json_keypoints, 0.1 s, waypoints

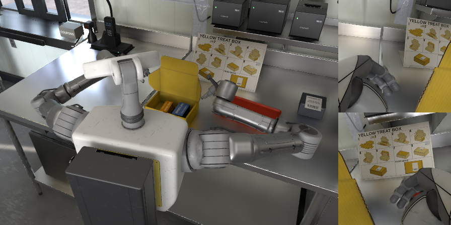R 626 -140 172, 27 63 -73, 92 -40 0, 54, tips 13 16 134, 25 86 135, 6 86 135, -11 86 131. L 696 207 173, 1 -69 -72, -100 -2 0, 54, tips 13 -16 134, 25 -86 135, 7 -86 135, -11 -86 131. Base. Camera -537 -280 973, 75 22 -62, 27 -96 -1
{"right": {"points": [592.7, -215.7, 258.8, 591.6, -125.1, 171.8, 659.6, -155.0, 171.5], "thumb": [12.8, 15.6, 134.0], "index": [24.6, 86.2, 135.2], "middle": [6.5, 85.9, 135.4], "ring": [-11.3, 86.3, 131.0]}, "left": {"points": [694.7, 289.7, 259.8, 658.7, 206.1, 173.2, 732.7, 207.3, 172.9], "thumb": [12.9, -15.7, 133.8], "index": [24.6, -86.1, 135.2], "middle": [6.6, -85.9, 135.1], "ring": [-11.2, -86.0, 131.0]}, "base": [0.0, 0.0, 0.000]}

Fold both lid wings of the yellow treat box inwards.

{"right": {"points": [641.6, -213.5, 263.2, 616.8, -132.3, 170.4, 690.7, -147.0, 168.4], "thumb": [12.5, 15.7, 134.0], "index": [24.7, 86.2, 135.3], "middle": [6.5, 85.5, 135.5], "ring": [-11.3, 86.0, 130.9]}, "left": {"points": [737.8, 267.1, 264.7, 684.9, 201.5, 171.6, 757.3, 187.2, 169.8], "thumb": [12.9, -16.2, 133.8], "index": [24.7, -86.4, 134.7], "middle": [6.5, -85.9, 135.0], "ring": [-11.2, -86.2, 131.0]}}
